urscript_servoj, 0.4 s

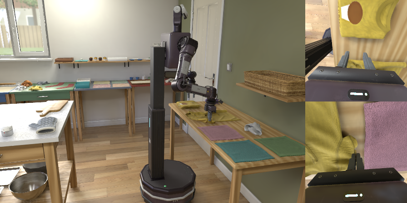R joints -24 20 -7 105 -50 -70 63, 275 -214 51, 0 1 -100, 0 -100 -1, 2. L joints -32 -2 2 123 -43 -91 -49, 270 179 143, 0 0 -100, 100 0 0, 42. Torso joints 931. Base. Camera -531 -1784 676, 20 94 -27, 98 -21 0
servoj([-0.4240, 0.3524, -0.1157, 1.8240, -0.8801, -1.2146, 1.1033]) # right
rq_move(249) # right
servoj([-0.5609, -0.0351, 0.0326, 2.1441, -0.7579, -1.5901, -0.8562]) # left
rq_move(158) # left
set_torso([0.931])
set_base([0.000, 0.000, 0.0000])

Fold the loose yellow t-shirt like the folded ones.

servoj([-0.4657, 0.1832, -0.0310, 1.9616, -1.0497, -1.3952, 1.1501]) # right
rq_move(250) # right
servoj([-0.5514, -0.0493, 0.0490, 2.1376, -0.8160, -1.5943, -0.8193]) # left
set_base([0.000, 0.000, 0.0002])
